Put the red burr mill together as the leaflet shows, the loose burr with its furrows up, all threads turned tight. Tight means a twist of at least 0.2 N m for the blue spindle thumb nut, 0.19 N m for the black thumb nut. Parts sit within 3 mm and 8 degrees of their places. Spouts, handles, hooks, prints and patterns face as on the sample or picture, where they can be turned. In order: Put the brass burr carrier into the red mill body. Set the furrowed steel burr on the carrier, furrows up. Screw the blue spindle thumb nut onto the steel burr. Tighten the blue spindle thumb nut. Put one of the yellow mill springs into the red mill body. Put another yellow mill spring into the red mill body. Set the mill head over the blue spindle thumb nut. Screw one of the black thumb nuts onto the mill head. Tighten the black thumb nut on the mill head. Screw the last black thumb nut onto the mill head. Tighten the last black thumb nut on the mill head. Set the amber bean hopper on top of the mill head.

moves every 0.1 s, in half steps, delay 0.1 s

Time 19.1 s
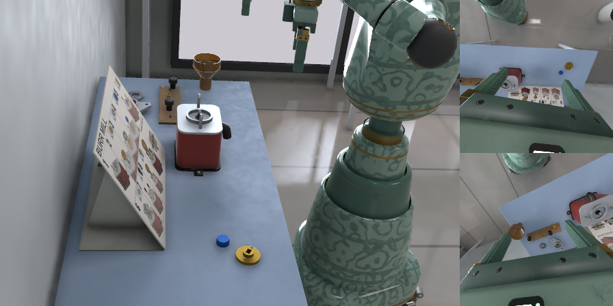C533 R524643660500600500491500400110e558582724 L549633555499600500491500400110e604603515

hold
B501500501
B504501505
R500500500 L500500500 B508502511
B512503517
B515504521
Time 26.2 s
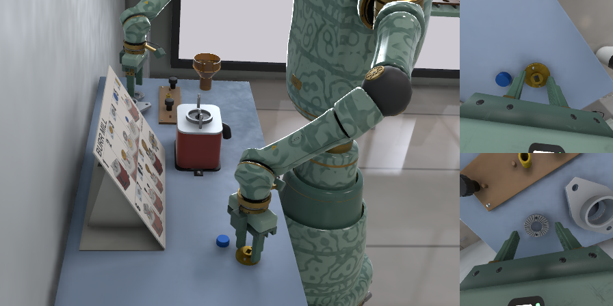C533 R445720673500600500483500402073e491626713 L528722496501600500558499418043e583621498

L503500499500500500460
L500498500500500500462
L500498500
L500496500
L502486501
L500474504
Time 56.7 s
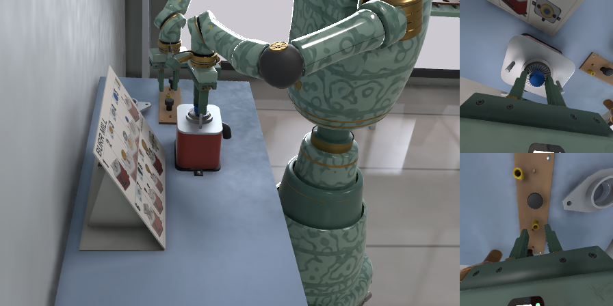C533 R471715666500600500406500465033e495623723 L496689594499600500450500587037e538627535

L502498501500376500500
L503498499501376498500
L501498498501378498500
L500500500498378499500
L502500501498376499500
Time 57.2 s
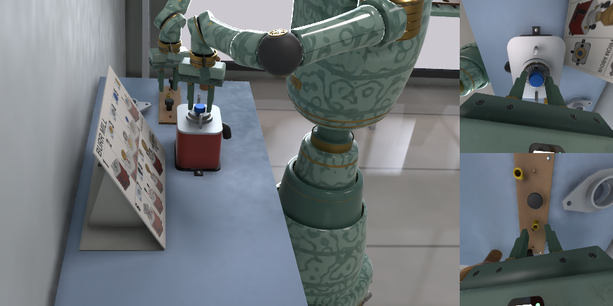C533 R471715666500600500406500465033e495623723 L496689594500600500400500493037e536620535

L502498501500376500500
L502498501500376500500
L500498500500378500500
L500498500500378500500
L502500501501376498500
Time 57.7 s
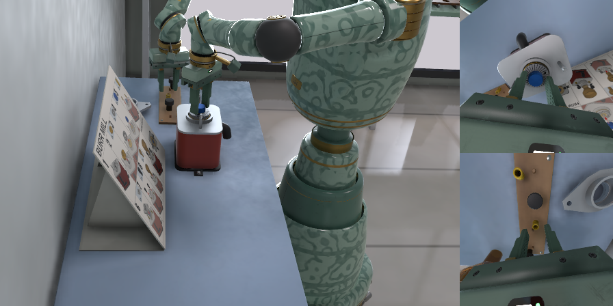C533 R471715666500600500406500465033e495623723 L496689594500600500453500412037e535614536

L502500501501376498500
L500498500498378499500
L502498501498378499500
L502498501500376500500
L502498501500376500500
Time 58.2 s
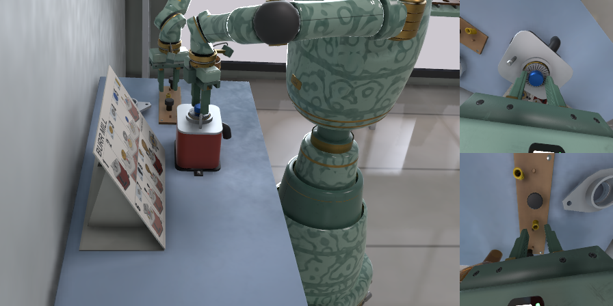C533 R471715666500600500406500465033e495623723 L496689594500600500559500419037e533607539

L502498501500386500500
L500500500500426500500
hold
L503500499500496500500
L502498501
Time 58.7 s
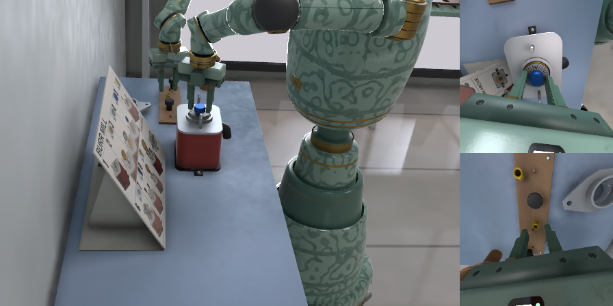C533 R471715666500600500406500465033e495623723 L496689594500600500596500473037e533601541

hold
L500498500500508500484
L501500498500550500500
L503500499500596500500
L503500499500618500500
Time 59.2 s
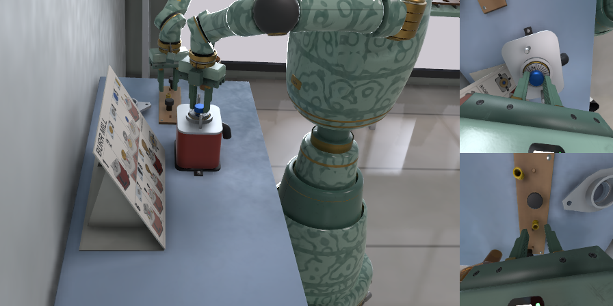C533 R471715666500600500406500465033e496623724 L496689594500600500582500442028e533604540

L503500499502622501500
L501500498502624501500
L501500498502624501500
L501500498502624501500
L501500498502624501500
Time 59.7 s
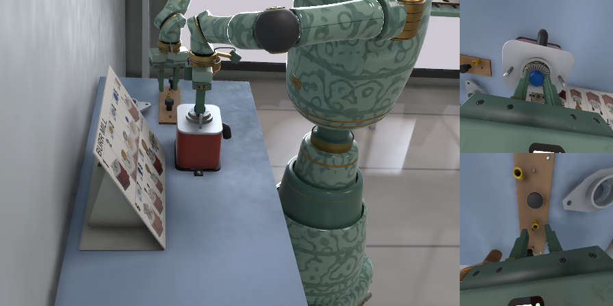C533 R471715666500600500406500465033e496623724 L496689594500600500495500400028e534610537

L501500498502622501500
L502500497500622500500
L502500497500624500500
L502500497500624500500
L502500497500624500500
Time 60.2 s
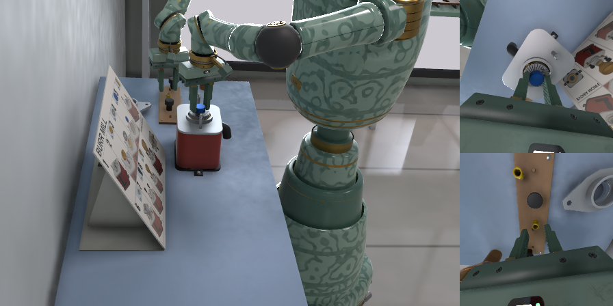C533 R471715666500600500406500465033e496623724 L496689595500600500408500462028e535618536

L502500497500622500500
L500500496500622500500
L500500496500624500500
L500500496500624500500
L500500496500622500500e509532501
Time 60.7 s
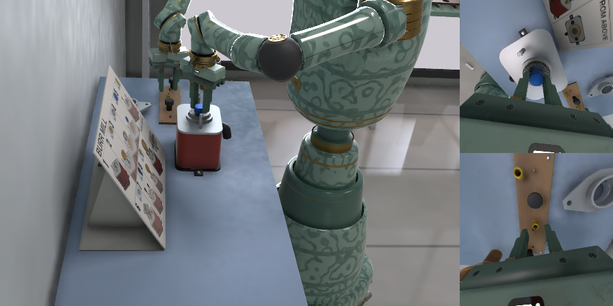C533 R471715666500600500406500465033e496623723 L496689595500600500425500567028e537624535

L500500496500622500500
L500500496500624500500
L499500497502624501500
L499500497502624501500
L499500497502624501500
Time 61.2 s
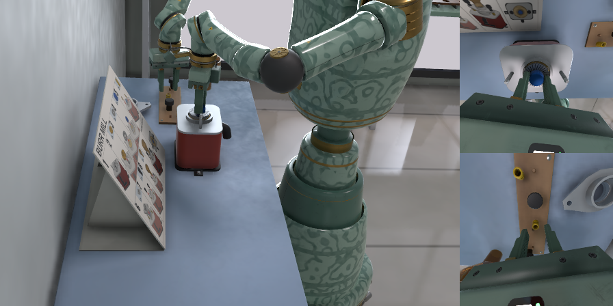C533 R471715666500600500406500465033e496623723 L496689594500600500528500596028e539632535

L499500497502622501500
L499500497502622501500
L499500497500616500510
L499500497500574500509
L501500498501528498500
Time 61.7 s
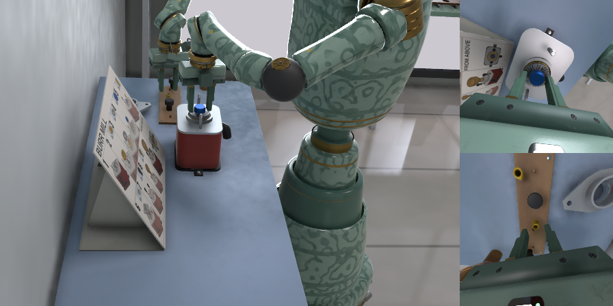C533 R471715666500600500406500465033e496623723 L496690594500600500597500523038e541637536

hold
L502498501500492500500
L502498501500450500500
L502498501500404500500
L500498500500382500500e496484495
